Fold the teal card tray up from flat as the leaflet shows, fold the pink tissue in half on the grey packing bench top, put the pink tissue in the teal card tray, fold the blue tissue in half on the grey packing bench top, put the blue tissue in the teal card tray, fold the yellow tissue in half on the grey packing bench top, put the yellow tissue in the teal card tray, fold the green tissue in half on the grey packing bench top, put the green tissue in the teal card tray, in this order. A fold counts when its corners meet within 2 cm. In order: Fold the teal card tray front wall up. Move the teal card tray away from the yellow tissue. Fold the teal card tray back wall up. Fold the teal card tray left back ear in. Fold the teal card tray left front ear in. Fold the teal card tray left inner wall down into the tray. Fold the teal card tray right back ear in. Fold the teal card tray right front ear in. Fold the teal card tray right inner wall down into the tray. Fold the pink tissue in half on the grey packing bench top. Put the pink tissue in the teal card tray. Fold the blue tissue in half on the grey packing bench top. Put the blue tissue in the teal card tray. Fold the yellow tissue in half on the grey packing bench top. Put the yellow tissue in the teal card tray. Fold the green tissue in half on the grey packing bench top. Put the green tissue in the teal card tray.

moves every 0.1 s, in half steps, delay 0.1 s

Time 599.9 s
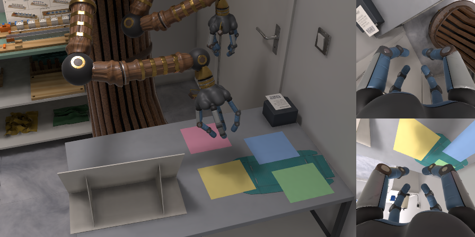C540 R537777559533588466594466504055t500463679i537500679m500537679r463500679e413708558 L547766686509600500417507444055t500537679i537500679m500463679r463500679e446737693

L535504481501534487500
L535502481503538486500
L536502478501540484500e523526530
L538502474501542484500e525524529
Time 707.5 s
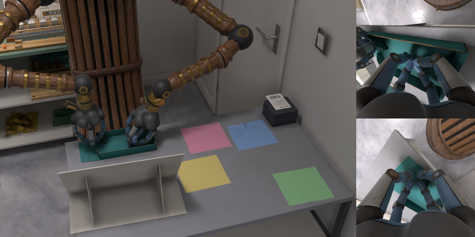C540 R403826603500600500594500534020t500480679i520500679m499520679r480500679e308719585 L446831606454588487542534584000t500504671i514498677m504487677r491493673e562741670

R511500502500472500500m500501500
hold
hold
R500500500m501500500
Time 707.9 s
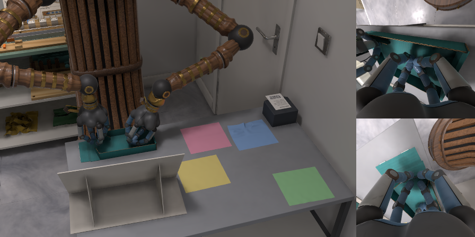C540 R407826603499600500582501557021t500480679i520500679m499521679r480500679e314715582 L446831606453588487542535584000t500504671i514498677m504486677r491493673e562741670

hold
R494494499m501499500
R483480497
R474466494
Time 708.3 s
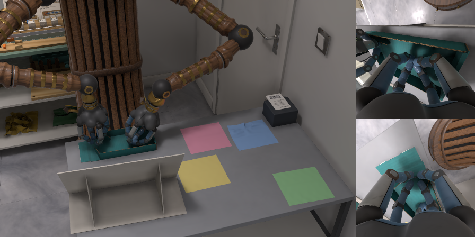C540 R407826603499600500582501557021t500480679i520500679m500521679r480500679e313715582 L446831606454588487542535584000t500504671i514498677m504486677r491493673e562741670

R470458492
R474466494
R485484496
Lt500504503i488502494m496512493r505507499
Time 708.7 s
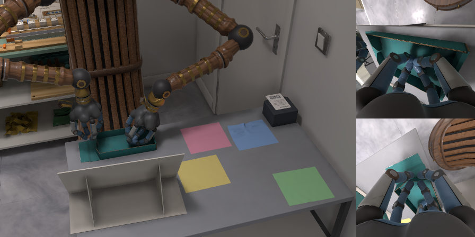C540 R400818601500600499582501557020t500480679i520500679m500520679r480500679e306708584 L446831606454588487542535584000t500504671i514498677m504486677r491493673e562741670

hold
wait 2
Lt500503503i487502493m496513492r506507498
R499500498
hold
